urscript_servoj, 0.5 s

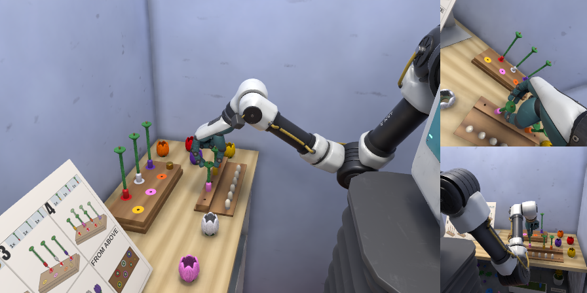R joints 9 21 116 18 -86 9, 468 -312 122, 0 0 -100, 100 0 0, 24, tips 15 25 125, 24 64 126, 6 65 125, -10 41 66, -21 39 59. Torso joints 418. Base. Camera 292 452 597, 16 -86 -48, -98 -20 3
servoj([0.1580, 0.3709, 2.0298, 0.3220, -1.5057, 0.1559])
rq_move(190)
set_thumb([0.015, 0.025, 0.125])
set_index([0.024, 0.064, 0.126])
set_middle([0.006, 0.065, 0.125])
set_ring([-0.010, 0.041, 0.066])
set_little([-0.021, 0.039, 0.059])
set_torso([0.418])
set_base([0.000, 0.000, 0.0000])

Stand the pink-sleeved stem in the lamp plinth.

servoj([0.1828, 0.3857, 2.0575, 0.3386, -1.5545, 0.1710])
rq_move(234)
set_thumb([0.015, 0.031, 0.124])
set_index([0.024, 0.061, 0.125])
set_middle([0.006, 0.062, 0.124])
set_ring([-0.010, 0.041, 0.062])
set_little([-0.021, 0.039, 0.057])
set_base([0.000, 0.000, 0.0001])
